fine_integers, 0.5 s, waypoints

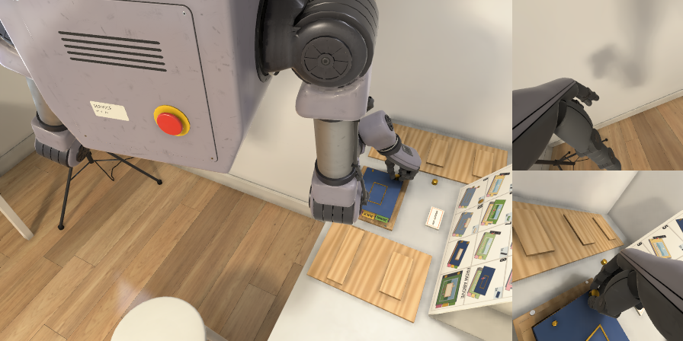R 421 -405 781, -1 3 -100, 32 -95 -3, 8, tips 15 35 124, 22 59 126, 5 58 125, -11 40 61, -27 39 55. L 487 386 893, 0 0 -100, -100 0 0, 96, tips 15 12 123, 26 -105 124, 5 -106 125, -16 -106 122, -40 -102 103. Base. Camera -405 -270 1619, 65 23 -73, 29 -96 -5
42124,-40501,78125,-30695,-5076,156,814,1474,3542,12397,2151,5920,12570,500,5792,12497,-1145,4036,6054,-2737,3877,5531,48727,38571,89277,-22213,22205,-40,9600,1503,1198,12309,2592,-10544,12443,500,-10621,12529,-1612,-10635,12168,-3973,-10204,10317,0,0,0

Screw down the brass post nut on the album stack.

42143,-40569,78028,-30773,-1933,86,0,1957,6706,10842,2050,4110,11771,500,4287,11695,-1151,4176,5672,-2738,3976,5263,48704,38589,89274,-22220,22207,-39,9600,1500,1195,12310,2592,-10540,12445,500,-10616,12531,-1612,-10634,12168,-3972,-10201,10319,20,-3,0
